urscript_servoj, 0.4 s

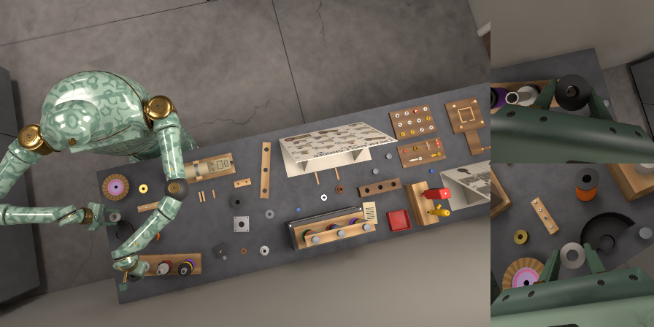R joints 107 53 -107 130 94 -55 -154, 436 -107 79, 21 49 -84, 92 -38 0, 44. L joints 106 5 -89 61 100 -77 -127, 685 -30 172, 47 -25 -85, -46 -89 0, 56. Torso joints 261. Base. Camera 493 471 1405, -12 3 -99, 23 97 1
servoj([1.8692, 0.9334, -1.8590, 2.2604, 1.6328, -0.9551, -2.6884]) # right
rq_move(154) # right
servoj([1.8507, 0.0947, -1.5517, 1.0634, 1.7374, -1.3524, -2.2129]) # left
rq_move(124) # left
set_torso([0.261])
set_base([0.000, 0.000, 0.0000])

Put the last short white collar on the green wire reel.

servoj([1.8652, 0.9330, -1.8600, 2.2588, 1.6294, -0.9524, -2.6898]) # right
rq_move(177) # right
servoj([1.8199, 0.1050, -1.5886, 1.0934, 1.6943, -1.2971, -2.1971]) # left
rq_move(148) # left
set_torso([0.262])
set_base([0.000, 0.000, -0.0001])
